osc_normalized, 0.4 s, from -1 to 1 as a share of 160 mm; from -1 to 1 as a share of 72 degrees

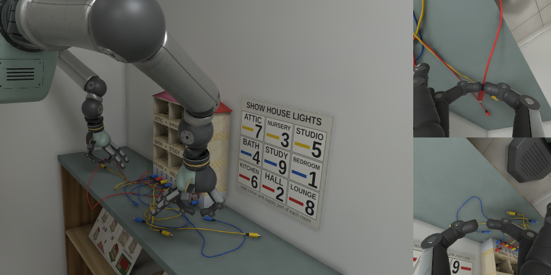R 357 -404 131, 19 17 -97, -65 76 0, 12, tips 0 -16 129, 23 102 129, 0 14 131, -23 103 129. L 419 280 58, 19 11 -98, -68 73 -5, 1, tips 0 11 129, 23 -90 138, 0 -8 130, -23 -91 138. Base. Camera -169 -1054 542, 62 74 -25, 77 -63 4

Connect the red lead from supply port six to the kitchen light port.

[0.000, 0.000, 0.000, 0.000, 0.000, 0.000, 0.81, 0.000, 0.000, 0.000, 0.000, 0.000, 0.000, 0.000, 0.000, 0.000, 0.000, 0.000, 0.000, 0.235, -0.583, 0.000, -0.031, 0.012, -0.313, 1.00, 0.000, 0.000, 0.000, 0.000, 0.000, 0.000, 0.000, 0.000, 0.000, 0.000, 0.000, 0.000, 0.000, 0.000, 0.000]
